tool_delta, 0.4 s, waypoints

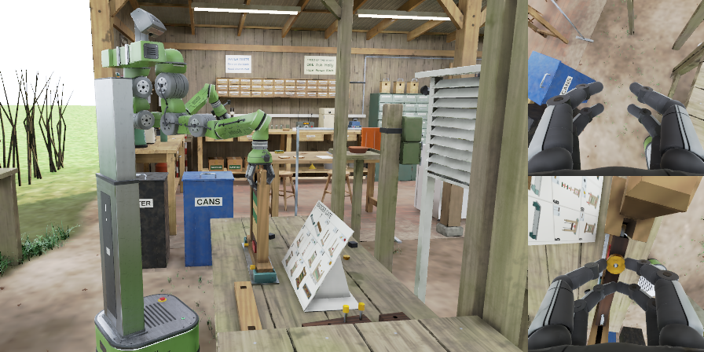R -15 333 1618, 0 100 -1, -93 0 -37, 20, tips 18 -18 146, 18 18 146, -18 6 140, -18 -5 141. L -229 155 2643, 37 82 44, 48 23 -85, 37, tips 18 27 147, 18 -26 146, -18 -26 146, -18 26 146. Base. Camera 1364, 0 18 98, 100 -1 0

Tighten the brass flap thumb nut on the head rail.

R505487499500500590485t500512496i500482494m500497500r500503499 L500500500500500500499t500499500i500501500m500501500r500500500 B500500500
